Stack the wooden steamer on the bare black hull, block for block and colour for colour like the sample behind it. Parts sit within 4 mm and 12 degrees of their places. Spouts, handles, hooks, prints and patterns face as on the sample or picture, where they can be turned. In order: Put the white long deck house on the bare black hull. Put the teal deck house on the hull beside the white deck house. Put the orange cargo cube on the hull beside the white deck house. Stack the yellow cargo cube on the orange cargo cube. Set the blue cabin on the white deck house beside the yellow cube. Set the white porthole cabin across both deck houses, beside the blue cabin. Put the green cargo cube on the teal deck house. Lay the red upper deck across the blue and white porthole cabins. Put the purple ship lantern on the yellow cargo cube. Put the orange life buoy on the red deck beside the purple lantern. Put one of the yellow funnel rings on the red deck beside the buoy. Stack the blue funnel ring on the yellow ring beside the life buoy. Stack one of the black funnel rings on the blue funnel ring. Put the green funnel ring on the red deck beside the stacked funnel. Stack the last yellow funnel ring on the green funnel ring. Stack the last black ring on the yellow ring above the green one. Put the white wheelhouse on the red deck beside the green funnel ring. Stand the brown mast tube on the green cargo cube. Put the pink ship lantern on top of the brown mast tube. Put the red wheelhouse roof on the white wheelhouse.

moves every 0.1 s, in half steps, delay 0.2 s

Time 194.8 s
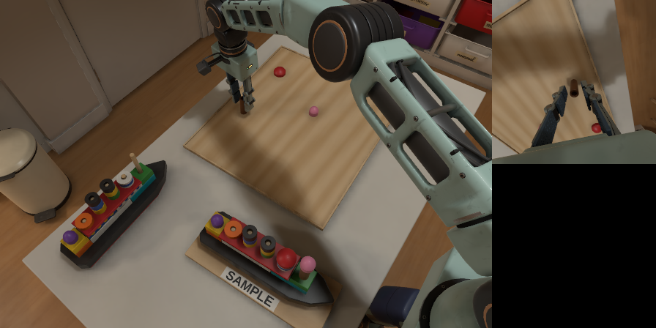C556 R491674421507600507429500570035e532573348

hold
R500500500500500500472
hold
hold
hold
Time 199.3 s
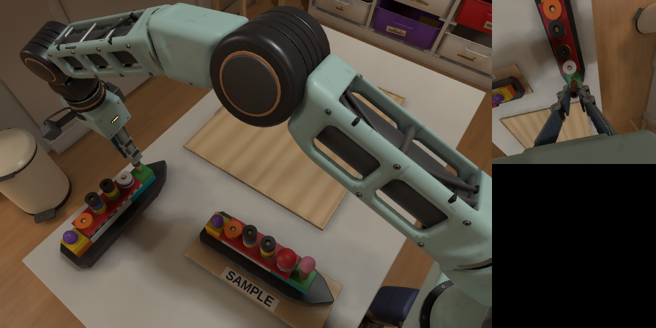C556 R432652361506599508418501557017e503557318

R500520498e502510509
R500508500e500504502
hold
hold
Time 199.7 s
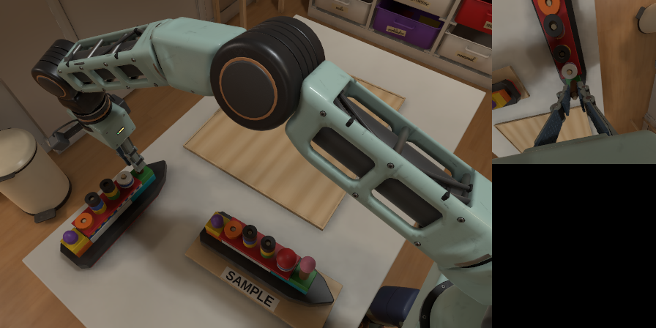C556 R432657361506599509418500557017e503560319

R500500500500500500524
hold
hold
hold
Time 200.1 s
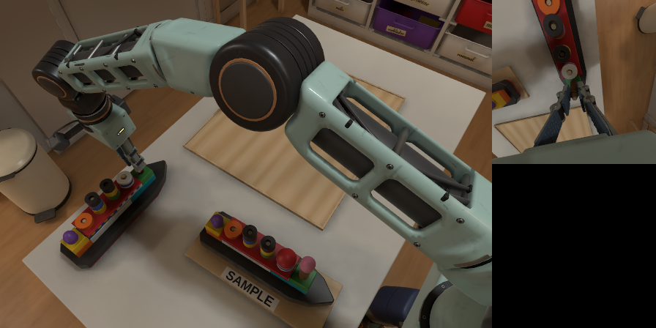C556 R432657361506599509418500557026e503560319

hold
hold
R500494500
R500480500
R500460500
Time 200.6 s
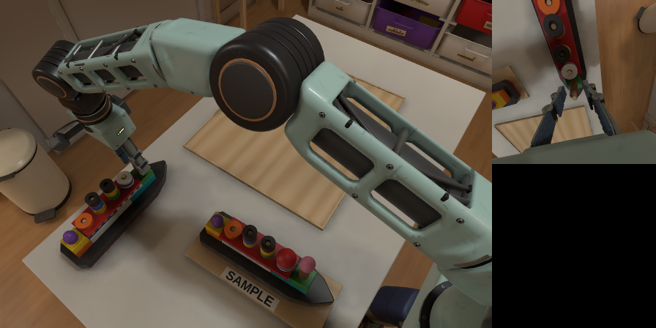C556 R432657361506599509418500557042e503559319

R500442500
R505438503
R513446507
R531464516498502500500
